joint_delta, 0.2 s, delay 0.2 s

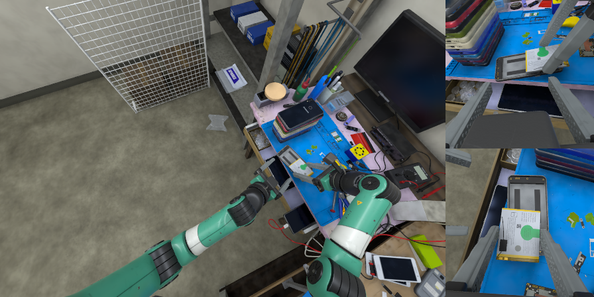R joints 14 36 69 -153 93 -64, 500 -213 43, 30 40 -87, 81 -59 1, 58. L joints -39 17 84 -13 -42 9, 462 -128 58, 76 -42 -50, -53 -84 -10, 80. Torso joints 202. Base. Camera 252 19 662, 34 12 -93, 34 -94 0

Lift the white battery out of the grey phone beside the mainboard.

R644357722555582500494 L500500500498500502500 B500500500
